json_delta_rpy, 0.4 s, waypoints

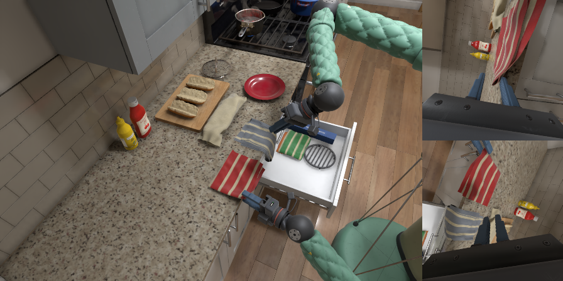R 687 -138 640, 71 0 -71, 66 35 66, 13. L 785 38 470, 81 -57 -9, -8 5 -100, 34. Base. Camera 805 517 1366, 11 -64 -76, -99 -7 -8

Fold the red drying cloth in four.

{"right": {"position": {"x": 0.2, "y": -0.1, "z": 0.1}}, "left": {"position": {"x": 16.1, "y": -9.2, "z": 0.4}, "rotation": {"roll": 0.2, "pitch": -0.4, "yaw": 0.0}}}
